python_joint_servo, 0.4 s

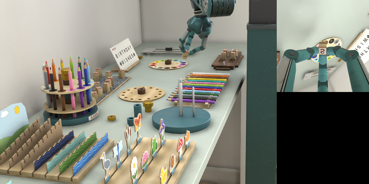R joints 65 -28 129 -10 -105 -55, 186 -142 90, 47 -14 -87, 86 -16 49, 10, tips 0 -18 151, 14 8 151, -4 2 151. Torso joints 812. Base. Camera -179 1640 515, 30 -90 -31, -95 -29 -6
arm.servo_j([1.131, -0.493, 2.259, -0.179, -1.835, -0.957])
arm.gripper.move(0.010)
arm.move_thumb(0.000, -0.018, 0.151)
arm.move_index(0.014, 0.008, 0.151)
arm.move_middle(-0.004, 0.002, 0.151)
torso.move(0.812)
base.move(0.000, 0.000, 0.000)

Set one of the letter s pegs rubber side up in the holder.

arm.servo_j([1.543, -0.422, 2.199, -0.295, -1.377, -1.924])
arm.gripper.move(0.000)
arm.move_thumb(0.000, -0.012, 0.149)
arm.move_index(0.005, 0.003, 0.146)
arm.move_middle(0.000, -0.001, 0.148)
